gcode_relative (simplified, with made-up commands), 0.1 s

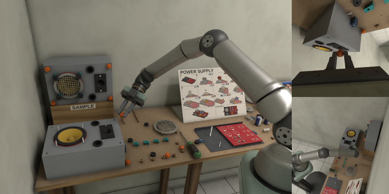R 631 -163 170, 25 78 -58, -96 13 -24, 20. Base. Camera 295 597 670, 26 -85 -45, -95 -31 4

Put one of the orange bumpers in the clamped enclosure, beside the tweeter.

G91 G1 X6.9 Y-1.7 Z0.9 A4.0 B0.7 C-0.9 S0.4
